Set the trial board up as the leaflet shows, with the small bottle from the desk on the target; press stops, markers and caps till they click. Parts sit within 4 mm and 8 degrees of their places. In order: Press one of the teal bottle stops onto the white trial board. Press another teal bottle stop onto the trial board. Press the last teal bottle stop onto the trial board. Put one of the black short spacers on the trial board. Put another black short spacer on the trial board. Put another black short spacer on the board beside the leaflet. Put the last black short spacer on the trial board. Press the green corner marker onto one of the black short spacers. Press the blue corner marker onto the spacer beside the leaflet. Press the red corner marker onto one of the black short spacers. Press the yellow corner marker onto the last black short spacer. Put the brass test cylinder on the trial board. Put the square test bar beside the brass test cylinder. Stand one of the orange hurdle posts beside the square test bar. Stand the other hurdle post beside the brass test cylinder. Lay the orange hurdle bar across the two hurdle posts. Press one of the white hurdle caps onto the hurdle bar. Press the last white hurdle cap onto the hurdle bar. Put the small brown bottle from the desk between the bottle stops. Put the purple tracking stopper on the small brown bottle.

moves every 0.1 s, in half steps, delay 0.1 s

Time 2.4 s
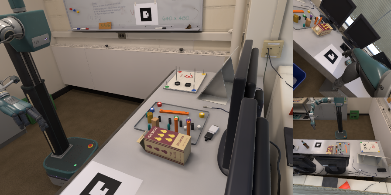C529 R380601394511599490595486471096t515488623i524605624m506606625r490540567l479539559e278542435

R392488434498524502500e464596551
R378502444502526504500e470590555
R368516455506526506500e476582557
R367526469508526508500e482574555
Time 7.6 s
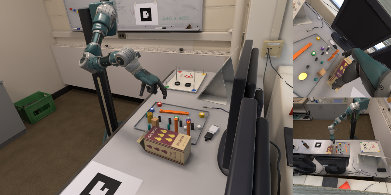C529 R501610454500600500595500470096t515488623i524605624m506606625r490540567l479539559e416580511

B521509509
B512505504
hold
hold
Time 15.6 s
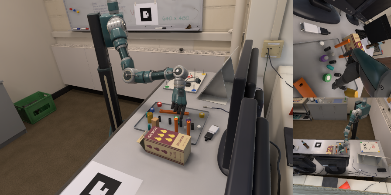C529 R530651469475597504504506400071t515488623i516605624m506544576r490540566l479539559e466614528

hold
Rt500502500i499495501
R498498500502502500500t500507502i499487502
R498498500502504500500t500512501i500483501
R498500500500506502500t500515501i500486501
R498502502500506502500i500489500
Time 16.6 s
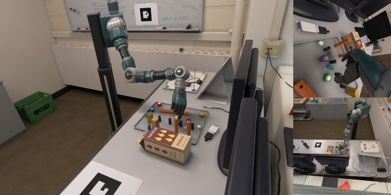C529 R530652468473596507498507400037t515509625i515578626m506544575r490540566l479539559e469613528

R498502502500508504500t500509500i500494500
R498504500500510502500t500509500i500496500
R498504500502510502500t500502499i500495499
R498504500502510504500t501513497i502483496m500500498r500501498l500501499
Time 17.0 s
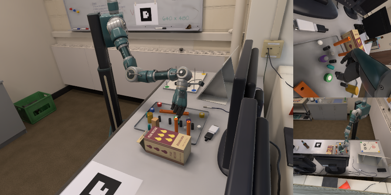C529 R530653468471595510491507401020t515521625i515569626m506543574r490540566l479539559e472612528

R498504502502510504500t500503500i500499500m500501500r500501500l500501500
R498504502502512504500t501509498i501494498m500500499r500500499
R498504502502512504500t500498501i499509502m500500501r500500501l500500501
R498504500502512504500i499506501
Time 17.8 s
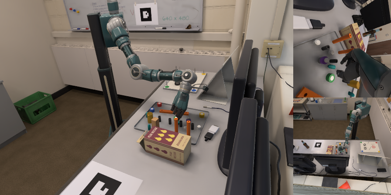C529 R530655468468593517476509403013t515527624i515566625m506544574r490540566l478540560e480608529

R498504500502514504500
R498506500502514504500
R498506502502514506500
hold
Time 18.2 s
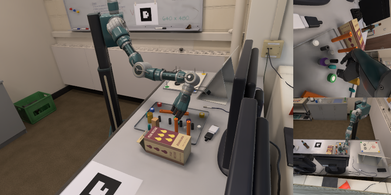C529 R530657468466592521467510406013t515527624i515567625m506544574r490540566l478540560e485605528

hold
R496498502
hold
hold
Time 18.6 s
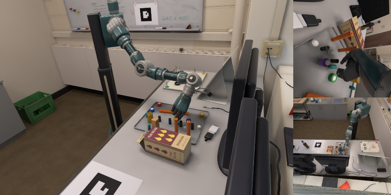C529 R530658468465591524462509408013t515527624i515567625m506544574r490540566l478540560e487603528

hold
hold
R496496502
hold
hold
R496498502
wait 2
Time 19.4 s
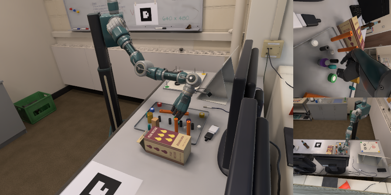C529 R530657468465591524462510408013t515527624i515567625m506544574r490540566l478540560e487603528

R500506504500506500500
R500516504502510502500
R500524504
R498526502
R498524504
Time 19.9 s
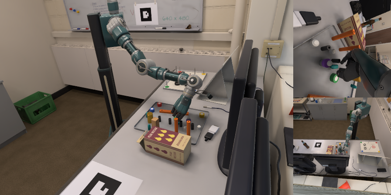C529 R530660468465590526458510410013t515527624i515567625m506544574r490540566l478540560e490601528

R498522504
R498514504
R496506502
R496500502
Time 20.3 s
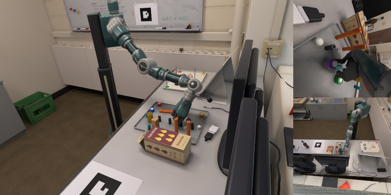C529 R530665469465590526458510410013t515527624i515567625m506544574r490540566l478540560e492600529

hold
hold
hold
hold
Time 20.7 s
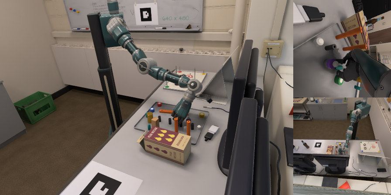C529 R530666468465590526458510410013t515527624i515567625m506544574r490540566l478540560e492600529

Rt500505500i500495500
hold
Ri500495500
Rt500504500i501495500
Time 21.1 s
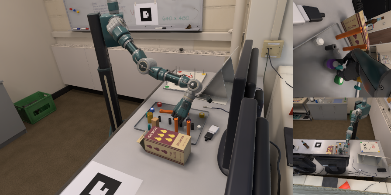C529 R530666468465590526458510410009t515530624i515563626m506544574r490540566l478540560e492600529

Ri501495500
Rt499500500i500498500
Rt500504499i500495498m500500499r500500499l501500499
Rt501509497i501491496m500500497r500500497l500500497
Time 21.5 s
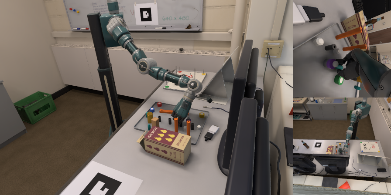C529 R530666468465590526458510410006t515531625i516561626m506544574r490540566l478540560e492600529

Rt502511496i502490496l501500497
Rt501510497m500500497r500500497
Rt500510497m500500497r500500497l501501498
Rt500508498i501493498m500500497l500500498
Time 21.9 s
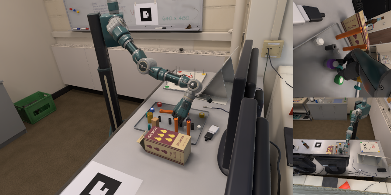C529 R530666468465590526458510410002t516534623i516558625m506544571r490540563l479540557e492600529

Rt500504499i500496499m500500497r500500497l500500498
Rt500503500i500497500m500500497l500500498
Rm500500497r500501498
Rm500500499l500501499
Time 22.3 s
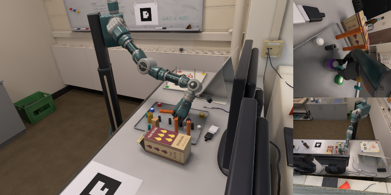C529 R530666468465590526458510410003t516533624i516559625m506544568r490540560l479540554e492600529

hold
hold
R496490506
R494482508
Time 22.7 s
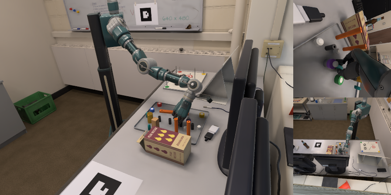C529 R530665468465590526458510410003t515533624i516559626m506544567r490541559l478541553e492600529

R494468508t501506499i501495499r500501501l500500501
R496458510500500498500
R511448518498496494500
R527444529496492488500
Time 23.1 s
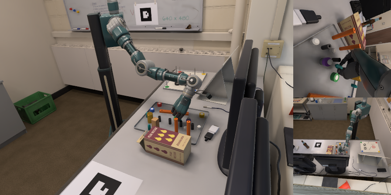C529 R530659470466590526458510410003t516534625i516559626m506544567r490542560l478541554e489603529

R537442537495488484500t500506498i500493498r500500499
R541444541495486484500t500507498i501491497m500500499l501500499
R552456556495482476500t500508497i501490497m500500498r500500498l500500498
R566470570493478468500t500507498i501492498r499501498
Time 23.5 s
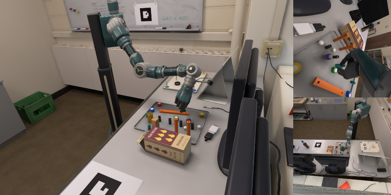C529 R538648477474595520467511406002t516534624i516558626m506544566r490542559l479541554e486607531

R571480585493472462500t500506498i501494498
R567480590495470460500t500508498i501493498
R559480596500470458500t500509497i501492497m500501499e470538543
R550480598502470458500t501510497i502490497r500500499l501501499e464538543
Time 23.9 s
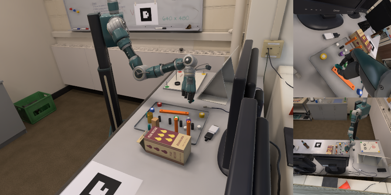C529 R551645491493599514486513402002t516534624i516558626m506544565r490543557l478541552e482615540

R542480600506468456500t501511497i502489496m500501499e460538545
R532480601508468456500m500500499e456538548
R520480603512468456500e448536548
R512482605514468458500m500500499r500501499e444534548
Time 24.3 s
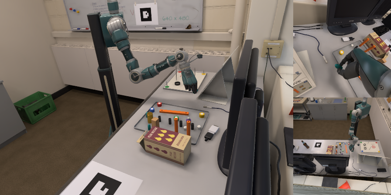C529 R562640513522596519515516402002t516534624i516557625m506545564r490543557l478542551e474623549

R502488606516468459500e436534550
R494496606519468461500e426530545
R482514605521470463500e405522523
R474528603523470465500e390510500
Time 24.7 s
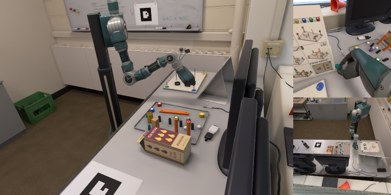C529 R562638535541583537540520411002t516534624i516557625m507545563r490543556l478542551e462629559

R466542603525470467500e384502494
R462546599527472469500e388492486
R456552598527474473500e395486480
R453554592527474477500
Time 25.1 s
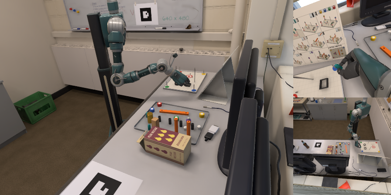C529 R557644553548568556559522422002t516534624i516557625m507545563r490543556l478542551e440630559

R453560580523478481500
R460562565519482485500
R472560543512488490500
R485546521
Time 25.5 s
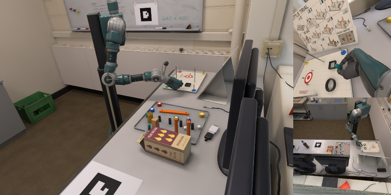C529 R549654570547551572573524436002t516534624i516557625m507545563r490543556l478542551e425627557

R494526508502498498500t501510497i501491497
Rt500506498i500495498
Rt500505499i500496499m500499502r500499501l500499501
R500500500r500499502l500499502
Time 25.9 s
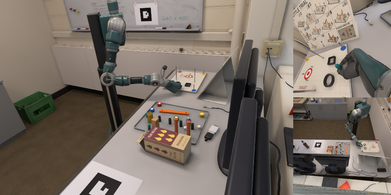C529 R547661573546547575575525439003t516534624i516558626m507545563r490543556l478542551e423626555

Rm500499503
R498502502500500494500i501494498r500499502
R496506502499502482500
R494512502497504480500
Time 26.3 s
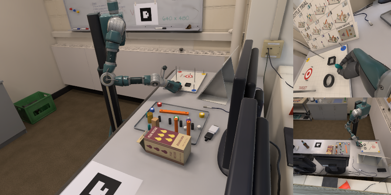C529 R547661572547546575576523439002t516534625i516558626m507544566r490542559l478541553e423626555

R496512502
R500508502
R500506502
hold
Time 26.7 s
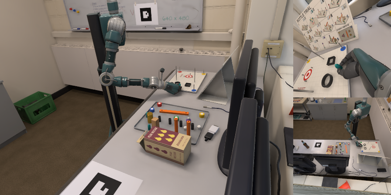C529 R546663572552543574576516437002t516534625i516558626m507544566r490542559l478541553e421625554

hold
Rt500507498i501494498
Ri501493498r500501499
R500502502t500508497i501492497m500500499l500500499
Rt501509497i502491497m500501498r500501498
Rl500501499
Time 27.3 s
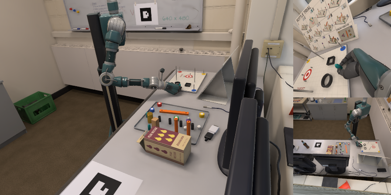C529 R546663572552543574576516437002t516534624i516558626m507544566r490542558l478541553e421625553

Rt501510497i502490497m500501498r500501498l500501499
R500500502t501511497i501490497
Rt501512496i501489496
Rt501509497i501491497
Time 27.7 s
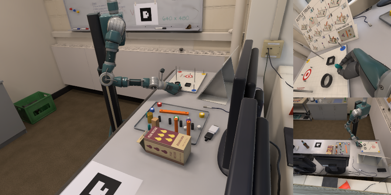C529 R546663572552544574576516437002t516534624i516558626m507545564r490543556l478542551e421625553

Rt500503499i501497499
Rt500499500i501501500
Rt500498500i500502500
Rt500498500i500502500
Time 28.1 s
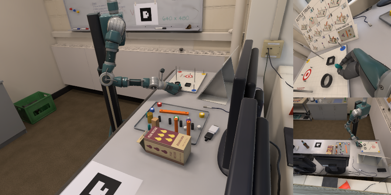C529 R546663572552544574576516437003t516534624i516559626m507545563r490543556l478542551e421625553

Rt500497500i500502500
Rt500495500i500506500m500500502r500499502l500499501
Rt499492500i499509500m500501504r500500503l500499502
Rm500499506r500499504l501497505
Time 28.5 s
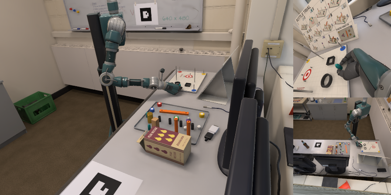C529 R546663572552544574576516437008t516530624i516562626m507545564r490543557l478542551e421625553

Rm500499504l501498508
Rm500497505r500497504
Rm500499504r500498504l500499506
Rm500499504l500500506
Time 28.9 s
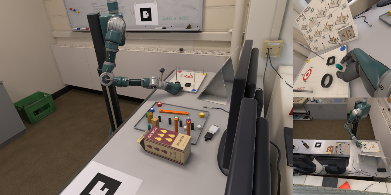C529 R546663572552544574576516437018t515524624i515570626m507544570r490541561l479538558e421625554

Rr500500502l499501506
Rr500500502
R500504502502498498500l499501504
hold
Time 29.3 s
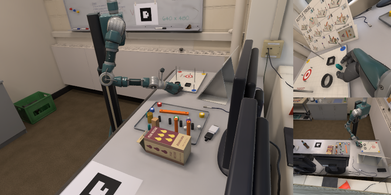C529 R546663572552544573576516437018t515524624i515570626m507543573r490540565l479538563e421625554

hold
Rl499501501
R500498500l499501500
R498488500
R496474498500500500500l500502499
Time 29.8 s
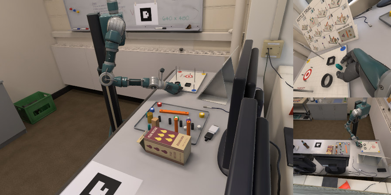C529 R546663572552544574576516437018t515524624i515570626m507543574r490540566l479538564e421625553

R494464498l500500498
R494460498l501500497
R496464498l501499497
R498470500490496504500l500500498
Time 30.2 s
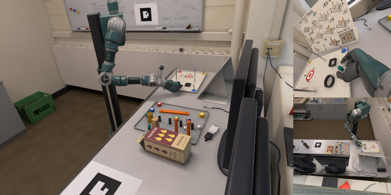C529 R545657571552544573576516437018t515524624i515570626m507543574r490540566l478539562e419625554

R502480504472490513500
R506486510457484518500
R510490510451484522500
R508492510451484522500
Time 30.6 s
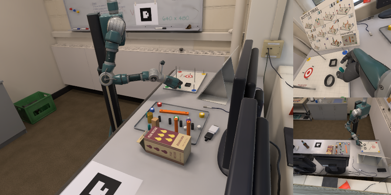C529 R545653571544559568579511439018t515524624i515570626m507543574r490540566l478539560e422626556

R508492510451484524500
R506494512451482524500
R508494512449482522500
R505494514449484522500
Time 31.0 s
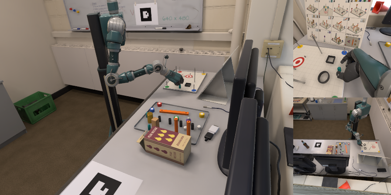C529 R546653572526584548584505446018t515524624i515570626m507543574r490540566l478539560e431628555

R505494514449484522500
R505496514451484524500
R505498514451484524500
R506498512461488519500
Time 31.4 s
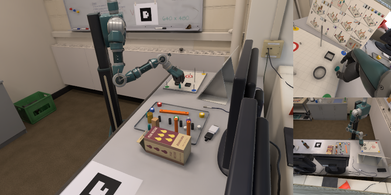C529 R547653574511597521589501454018t515524624i515570626m507543574r490540566l478539560e444629553

R502498508480492509500
hold
hold
R498498502500500500500
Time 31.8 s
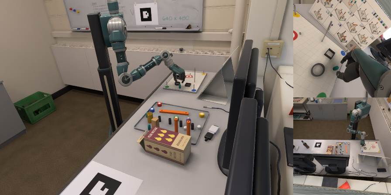C529 R547652574499600500592501461018t515524624i515570626m507543574r490540566l478539560e451629553

hold
hold
Ri500501500
Rt500496501i500506501m499501505
Rt500485502i502515502m498505523
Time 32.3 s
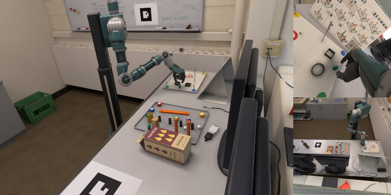C529 R547652574499600500592501461018t515524624i515570626m507543574r490540566l478539560e451629553

Rt500473501i505527500m498527544
Rt500471498i504526498m500551545
Rt500478497i505519497m501558527
Ri504510498m501535507
